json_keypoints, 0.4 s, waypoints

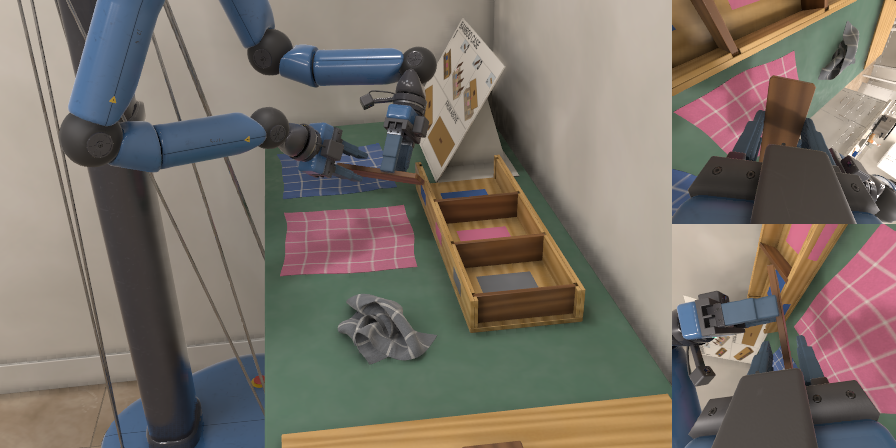R 354 -70 154, 72 38 -58, -32 -55 -77, 36. L 427 -68 136, -32 -56 -76, -38 -66 64, 53. Base. Camera 258 -1545 825, 3 88 -47, 100 -7 -7
{"right": {"points": [267.4, -115.8, 224.0, 362.7, -54.3, 175.9, 344.5, -85.3, 132.8]}, "left": {"points": [466.0, -1.2, 228.1, 413.0, -92.2, 159.9, 441.1, -43.9, 112.8]}, "base": [0.0, 0.0, 0.000]}

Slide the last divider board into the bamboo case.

{"right": {"points": [281.8, -108.0, 212.7, 376.5, -45.6, 164.5, 358.6, -76.8, 121.5]}, "left": {"points": [466.3, -1.1, 228.0, 415.2, -88.8, 156.7, 439.4, -47.1, 116.0]}, "base": [0.0, -0.4, 0.000]}
